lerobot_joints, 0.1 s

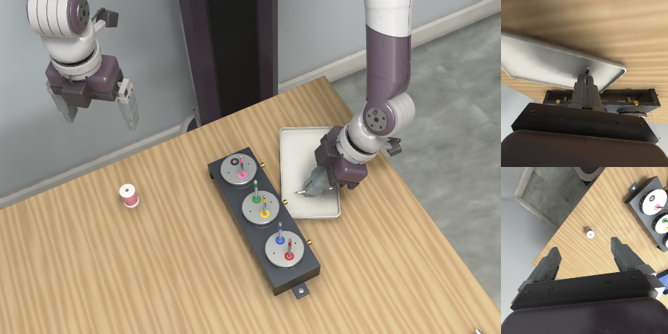R joints 24 11 35 106 1 28 2, 360 -320 213, 0 0 -100, 44 90 0, 94. L joints -10 52 59 35 45 43 -125, 482 6 27, -7 -47 -88, 99 -17 1, 3. Torso joints 794. Camera 1004 -222 983, -53 11 -84, 27 96 -4
{"right_j1.pos": 23.9, "right_j2.pos": 10.6, "right_j3.pos": 34.9, "right_j4.pos": 106.4, "right_j5.pos": 0.5, "right_j6.pos": 28.0, "right_j7.pos": 1.9, "right_grip.pos": 100, "left_j1.pos": -10.0, "left_j2.pos": 51.5, "left_j3.pos": 58.9, "left_j4.pos": 35.2, "left_j5.pos": 44.6, "left_j6.pos": 42.9, "left_j7.pos": -125.3, "left_grip.pos": 4, "t1.pos": 794.2}

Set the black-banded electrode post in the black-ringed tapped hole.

{"right_j1.pos": 24.0, "right_j2.pos": 10.6, "right_j3.pos": 34.9, "right_j4.pos": 106.5, "right_j5.pos": 0.6, "right_j6.pos": 27.9, "right_j7.pos": 1.8, "right_grip.pos": 100, "left_j1.pos": -14.9, "left_j2.pos": 43.9, "left_j3.pos": 58.9, "left_j4.pos": 43.3, "left_j5.pos": 31.5, "left_j6.pos": 33.7, "left_j7.pos": -110.7, "left_grip.pos": 0, "t1.pos": 794.3}
